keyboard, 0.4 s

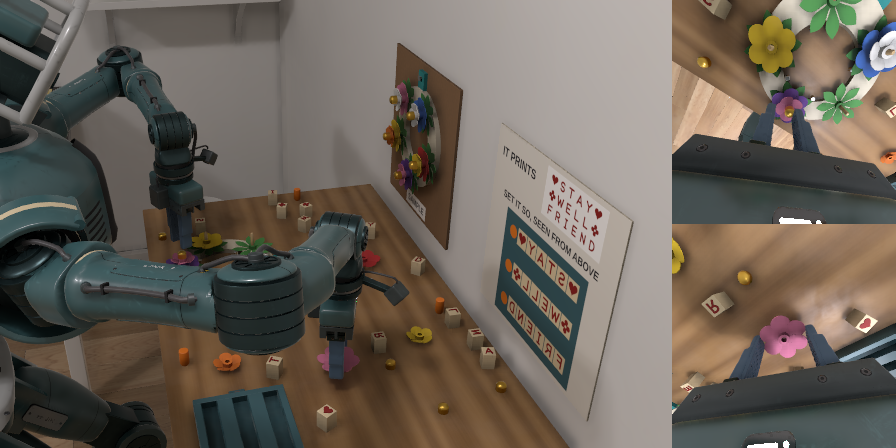R 13 713 895, 0 100 0, -9 0 -100, 58. L -275 682 1194, 0 100 0, 65 0 -76, 24. Base. Camera 753, 1 48 88, 100 -1 0

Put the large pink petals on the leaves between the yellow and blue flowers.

R> a29 r30 w63 e2 x3 L> a9 r13 w80 q1 z26
